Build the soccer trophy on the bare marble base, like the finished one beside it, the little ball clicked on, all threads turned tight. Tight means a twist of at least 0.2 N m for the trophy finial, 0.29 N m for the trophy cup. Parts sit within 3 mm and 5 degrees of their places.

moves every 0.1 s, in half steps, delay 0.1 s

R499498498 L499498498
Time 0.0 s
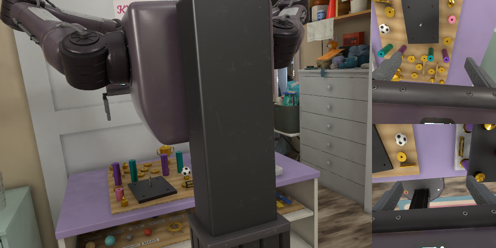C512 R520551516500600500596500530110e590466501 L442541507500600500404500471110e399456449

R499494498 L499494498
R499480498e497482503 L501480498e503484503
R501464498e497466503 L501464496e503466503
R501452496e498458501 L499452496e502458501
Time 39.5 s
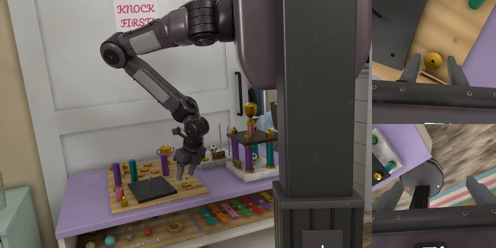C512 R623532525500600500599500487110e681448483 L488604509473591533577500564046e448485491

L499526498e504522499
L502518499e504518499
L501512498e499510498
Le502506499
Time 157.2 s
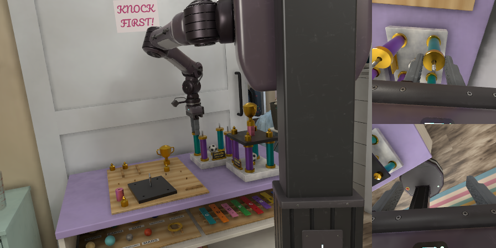C512 R623532526500600500599500487110e681448482 L503580581500600500473500596044e475478520

L501492496
L501466496
L499436496500500500474
L494414485500504500500e482454488
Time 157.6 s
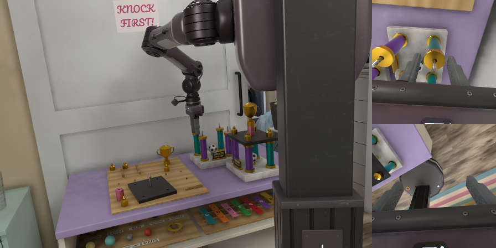C512 R623532526500600500599500487110e681448482 L503575581500600500473500596046e473475519

L485412469500510500500
L466450443500516500500
L450496418498520501500
L444524410498522501500
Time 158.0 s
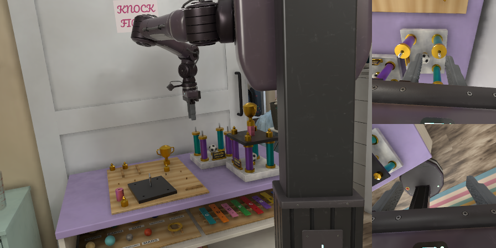C512 R623532525500600500599500487110e681448482 L498562572500600500482500598025e461469509

L445536412500526500500
L446540411500528500500
L446540411500528500500
L447538413500528500500
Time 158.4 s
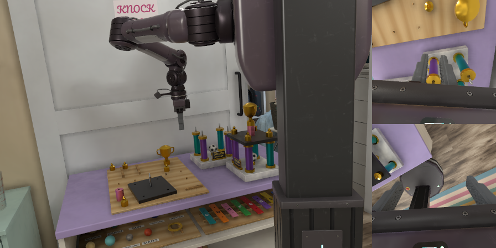C512 R622532526500600500599500487110e681448482 L485570553500600500502500600020e447472492

L449538412500528500500
L448538410498528501500
L447538413500528500500
L447540413500526500500
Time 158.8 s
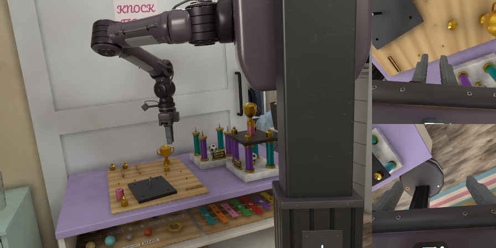C512 R623532525500600500599500487110e681448482 L473579533500600500524500597020e440476473

L449538412500524500500
L449536414500522500500
L450534418500520500500
L461528434500516500500
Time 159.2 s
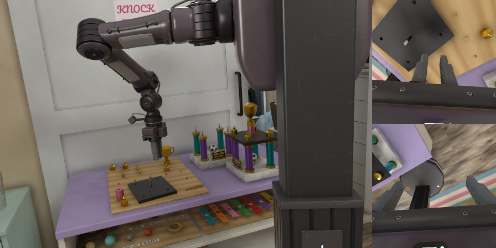C512 R622532525500600500599500487110e681448483 L461588514500600500541500591020e437477455

L472520452500510500500
L486510473
hold
L502498499501500502500
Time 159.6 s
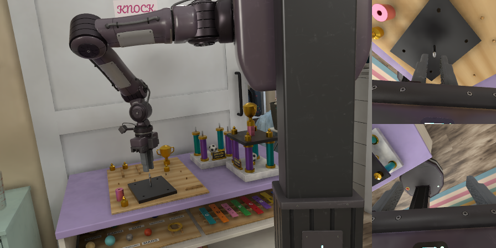C512 R622532525500600500599500487110e680448483 L456592506501600500547500588020e438476450

hold
hold
L501518498
L502540499
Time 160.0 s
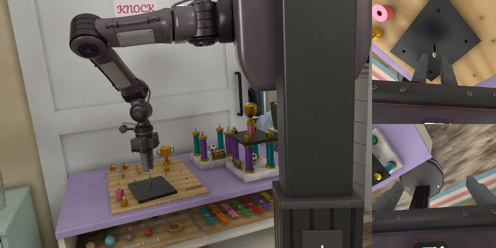C512 R623532526500600500599500487110e680448483 L456592506500600500547500588020e437476452

L502550499e501502556
L502548501e502502553
L501536498e500504539
L501522498
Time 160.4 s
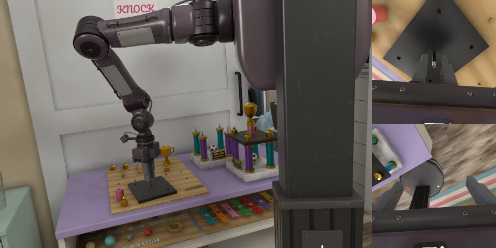C512 R622532526500600500599500487110e680448483 L456603506500600500547500588020e438476462

hold
hold
L501498498500500500480
hold
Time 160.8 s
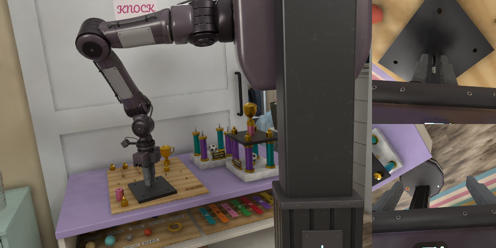C512 R623532525500600500599500487110e681448483 L456605506500600500547500588020e438477463

hold
hold
hold
hold
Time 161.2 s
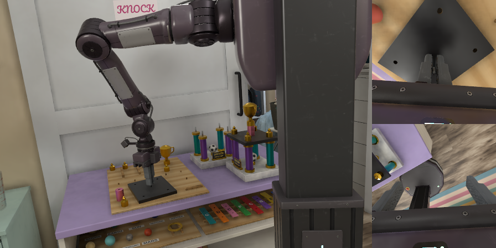C512 R623532526500600500599500487110e680448483 L456605506500600500547500588006e438477463

hold
hold
L502468499
L502434499500498500500
L507412504500490500500
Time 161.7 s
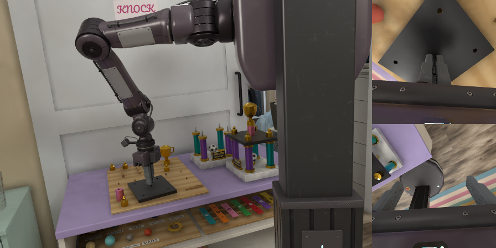C512 R622532526500600500599500487110e681448483 L456601507500600500547500589006e437475457

L515400510500480500500
L528402526500472500500
L540414541500468500500
L550430553500466500500
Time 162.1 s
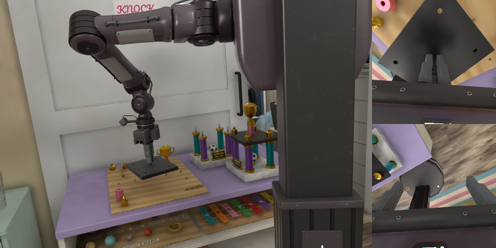C512 R623532525500600500599500487110e681448483 L460580511500600500531500595006e437474451

L555444557500464500500
L557456557500464500500
L559464556500464500500
L559470554500464500500
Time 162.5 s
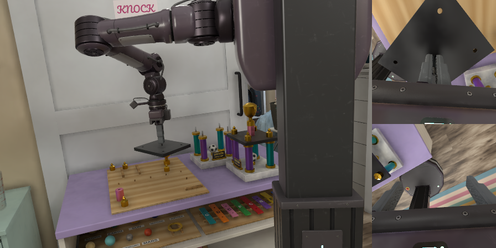C512 R622532526500600500599500487110e680448483 L472569524500600500504500600006e438475466

L557474555500466500500
L557476557500466500500
L557478557502464499500
L557478555502464499500
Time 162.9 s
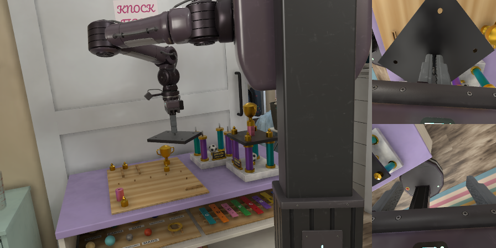C512 R623532526500600500599500487110e681448483 L485564537500600499476501597006e443476482

L557476555500464500500e535490575
L559476556500464500500e542478576
Re499502502 L560476558502466499500e550466575
L560476560500466500500e555458572
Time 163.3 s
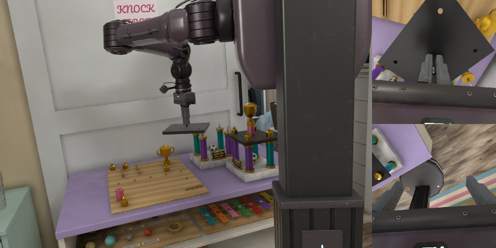C512 R622532526500600500599500487110e681448483 L497560550501600500450501587006e452471499

L563474562500464500500e565454571
L566474565502464499500e575454569
L567478569502466499500e582462565
L563500564500470500500e585480560
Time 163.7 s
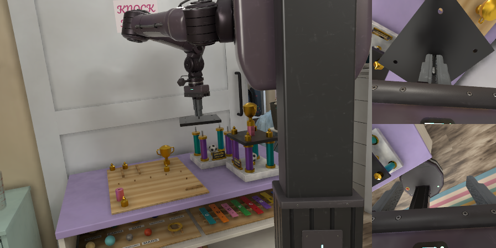C512 R623532526500600500599500487110e681448483 L511555565501600500429501570006e467462513

L554524554500474500500
L531540531502482499500
L510542508502492499500
L499526496
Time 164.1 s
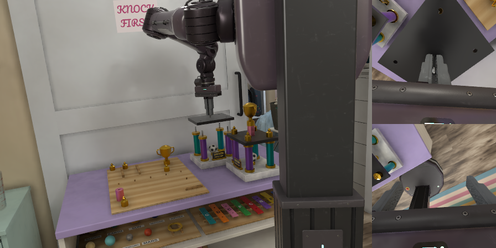C512 R623532526500600500599500487110e681448482 L521561575500600500418500557006e478465520

hold
hold
hold
L501502498500498500500
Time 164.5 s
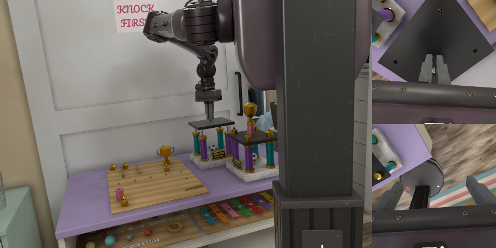C512 R623532525500600500599500487110e681448482 L521563575501600500418500557006e478465521

L501508498500496500500
L499510498
L499508498
L499506496
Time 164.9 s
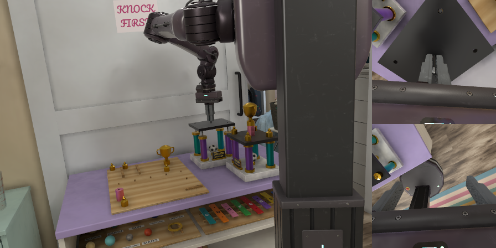C512 R623532526500600500599500487110e681448482 L521566575501600500417500555006e478467521

L499506496
hold
hold
L501496498
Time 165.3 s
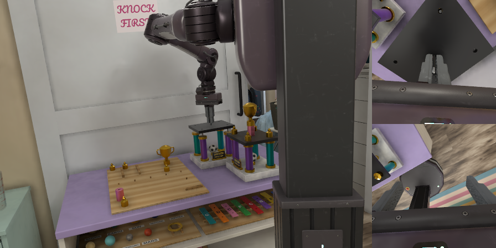C512 R623532526500600500599500487110e681448482 L521567575501600500417500555006e478467521

hold
hold
L499502496
L499506496
L499508498
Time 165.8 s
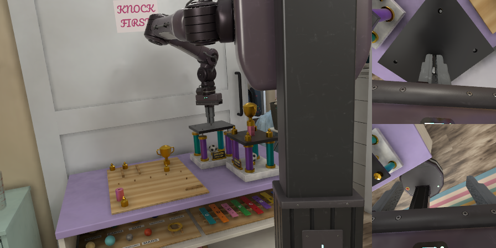C512 R623532526500600500599500487110e681448482 L521568575501600500417500555006e478468521

L501506498
L501504498
L499504498
hold
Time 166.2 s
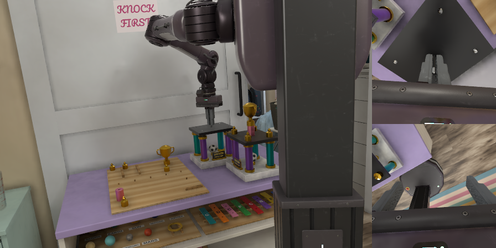C512 R623532526500600500599500487110e681448482 L521570575501600500417501555006e479469521

hold
hold
L501504496
L501510496
hold
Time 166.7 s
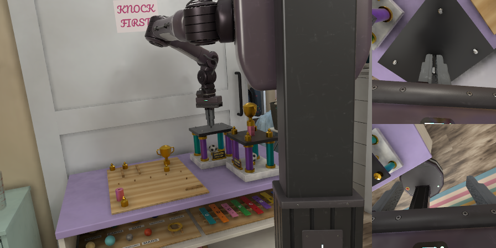C512 R623532526500600500599500487110e681448482 L521572575501600500417500555006e479470522

L499500498
hold
hold
L499498496500500500515
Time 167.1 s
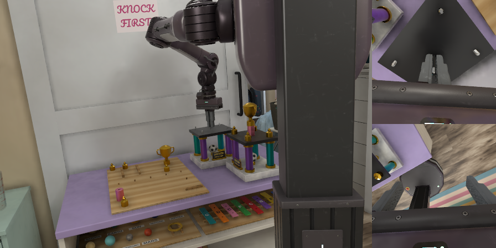C512 R623532526500600500599500487110e681448482 L521572575501600500417500555006e479470522

hold
hold
hold
hold
hold
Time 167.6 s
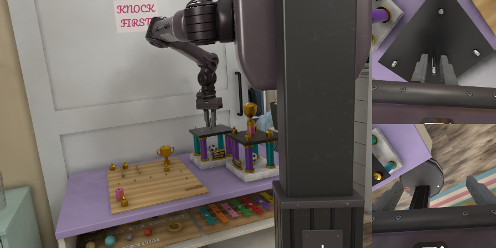C512 R623532526500600500599500487110e681448482 L521572575501600500417500555021e479470522

L501494498500500500513
L501468498
L499440496e499466496
L490418494500498500500
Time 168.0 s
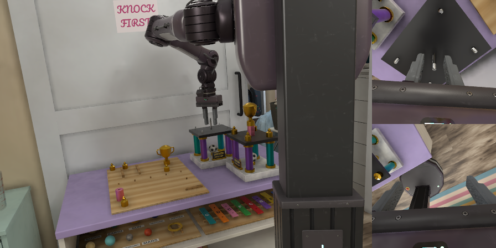C512 R623532526500600500599500487110e681448482 L521566575501600500417500555034e478466521

L477418486500496500500
L451462474500494500500
L426518464500494500500
L418550465500492500500
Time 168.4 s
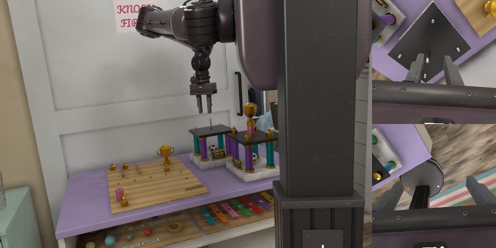C512 R623532525500600500599500487110e681448482 L511558570501600501415500552034e468463514

L420560464498492501500
L424562465500490500500e465522472
L426560464500490500500
L425558462501490502500
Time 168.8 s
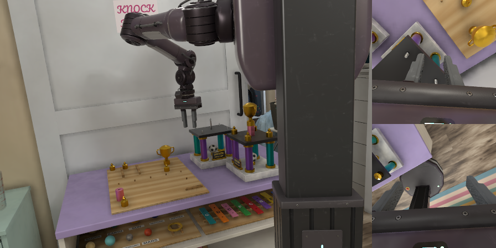C512 R623532526500600500599500487110e681447483 L493571563501600500411501546034e458468506

L425560462501490502500
L426562464500492500500e471536469
L426562466500492500500
L431562469500492500500
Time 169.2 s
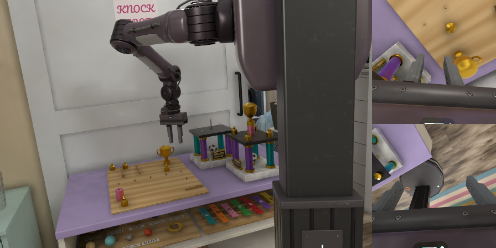C512 R623532525500600500599500487110e681448482 L476586555500600500408500539034e451475498

L443562474500494500500
L466558482501496502500
L490546492
L501524498e508520508
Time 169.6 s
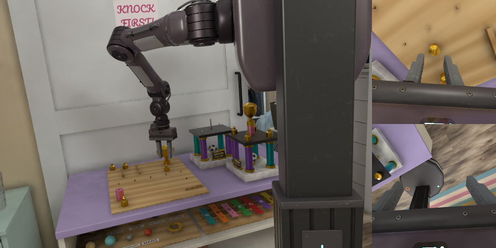C512 R622532526500600500599500487110e681448482 L468599551500600499407500536034e451480498

hold
L501498496
hold
L501500498
